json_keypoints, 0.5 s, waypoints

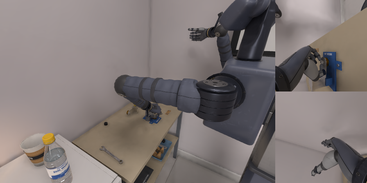R 495 -405 612, 95 30 6, 31 -91 -26, 96, tips 15 -12 123, 21 106 124, 4 106 125, -13 107 122, -28 104 102. L 515 -53 28, 43 -33 -84, 56 83 -3, 5, tips 17 -32 106, 18 -60 108, 7 -44 65, -10 -41 58, -21 -41 52. Base. Camera -45 624 603, 68 -62 -39, -67 -74 -1
{"right": {"points": [381.3, -441.3, 604.0, 477.5, -351.9, 627.1, 513.4, -457.9, 596.5], "thumb": [14.9, -12.0, 123.1], "index": [21.1, 105.6, 124.2], "middle": [3.9, 106.3, 125.3], "ring": [-12.5, 106.7, 121.6], "little": [-28.2, 104.4, 102.2]}, "left": {"points": [462.9, -13.5, 128.6, 522.2, -42.7, 27.6, 508.1, -63.4, 28.4], "thumb": [17.5, -31.9, 106.3], "index": [18.2, -59.8, 107.9], "middle": [6.6, -44.0, 65.3], "ring": [-9.6, -41.4, 57.8], "little": [-21.5, -41.0, 52.2]}, "base": [0.0, 0.0, 0.000]}

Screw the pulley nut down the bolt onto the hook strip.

{"right": {"points": [381.2, -442.0, 603.9, 477.4, -352.7, 627.0, 513.2, -458.7, 596.4]}, "left": {"points": [454.3, -61.4, 129.4, 512.9, -29.1, 28.6, 522.7, -58.0, 29.6], "thumb": [17.4, -28.5, 106.0], "index": [17.2, -63.8, 107.9], "middle": [6.6, -44.0, 66.3], "ring": [-9.9, -41.0, 58.1], "little": [-21.5, -41.0, 53.2]}}
